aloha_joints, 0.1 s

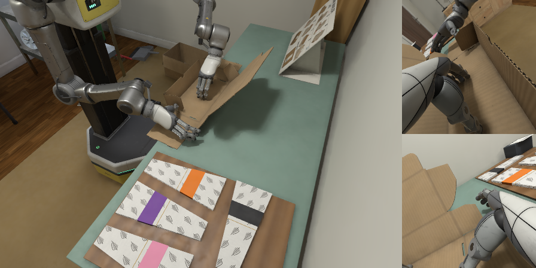R joints -2 6 -10 111 12 -41 66, 614 -177 841, 49 74 -47, 83 -56 0, 104, tips 6 -39 114, 25 143 112, 7 143 112, -11 143 108. L joints 50 40 -65 101 77 -51 -26, 579 41 816, 1 -2 -100, -5 100 -2, 100, tips 9 7 134, 25 -108 135, 7 -109 134, -11 -109 131. Torso joints 750. Base. Camera 947 -753 1525, -28 58 -76, 90 44 0
[0.879, 0.701, -1.136, 1.771, 1.349, -0.890, -0.456, 0.96, 0.009, 0.007, 0.134, 0.025, -0.108, 0.135, 0.007, -0.109, 0.134, -0.011, -0.109, 0.131, -0.036, 0.097, -0.175, 1.944, 0.207, -0.708, 1.150, 1.00, 0.006, -0.039, 0.114, 0.025, 0.143, 0.112, 0.007, 0.143, 0.112, -0.011, 0.143, 0.108, 0.750, 0.000, 0.000, 0.000]

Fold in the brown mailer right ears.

[0.878, 0.690, -1.148, 1.746, 1.355, -0.898, -0.469, 0.94, 0.009, 0.004, 0.134, 0.025, -0.108, 0.135, 0.006, -0.108, 0.135, -0.011, -0.109, 0.131, -0.059, -0.007, -0.183, 1.944, 0.071, -0.702, 1.168, 1.00, 0.005, -0.040, 0.114, 0.025, 0.143, 0.112, 0.006, 0.143, 0.112, -0.011, 0.143, 0.108, 0.750, 0.000, 0.000, 0.000]
